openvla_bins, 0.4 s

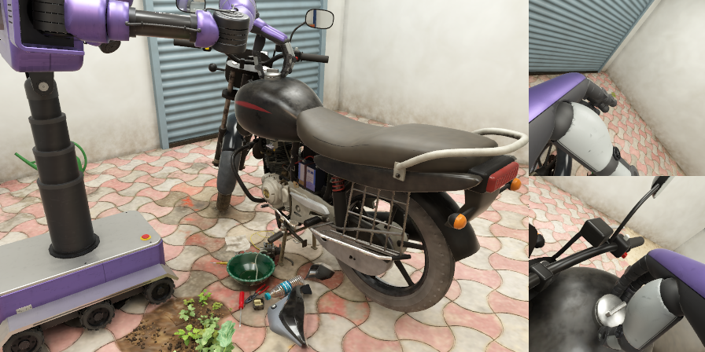R 38 -465 1863, 2 92 39, 98 -9 16, 70, tips 27 32 218, 37 129 220, 7 127 219, -22 122 213, -49 126 191. L -330 -930 2026, 95 31 10, 2 25 -97, 168, tips 26 18 216, 37 -182 218, 7 -183 219, -22 -184 213, -49 -181 180. Camera 1285, -1 -91 -41

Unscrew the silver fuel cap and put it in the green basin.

127 128 128 126 19 80 83 128 128 129 128 127 128 128 127 128 128 128 128 128 128 128 128 128 128 128 128 128 255 128 128 128 128 128 128 128 128 128 128 128 128 128 128 128
